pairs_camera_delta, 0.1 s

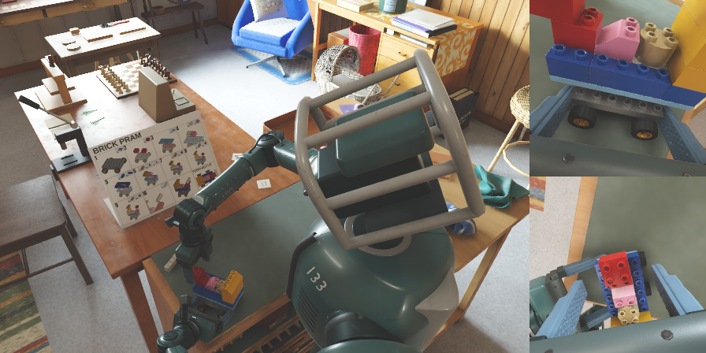R -183 253 1128, 0 77 63, 41 -58 70, 75. L -144 366 1154, 37 -19 91, 91 25 -32, 95. Base. Camera 1055, -1 -77 -64

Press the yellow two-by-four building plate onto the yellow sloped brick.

R: position x=+20 y=-33 z=-13 rotation rx=+0.1 ry=+5.8 rz=+4.8 | L: position x=+0 y=+3 z=+1 rotation rx=-0.5 ry=-0.2 rz=+0.0 grip=-12
